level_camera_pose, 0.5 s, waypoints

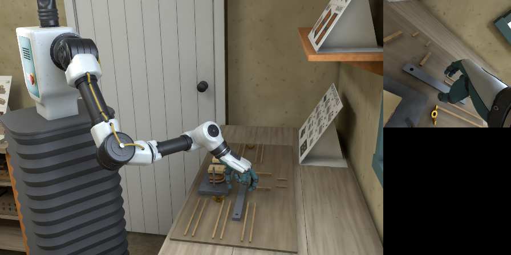R 143 622 1169, 2 100 0, 97 -1 -23, 55, tips 15 12 125, 24 82 126, 6 82 126, -10 41 66, -22 39 60. Base. Camera 1486, -1 32 95, 100 4 0
R536655542502600500597499477055t500500500i500500500m500500500r500500500l500500500 B500500500

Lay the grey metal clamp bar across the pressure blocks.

R536656542501600500597499477031t500514499i500487500m500488499r500500499l500500499
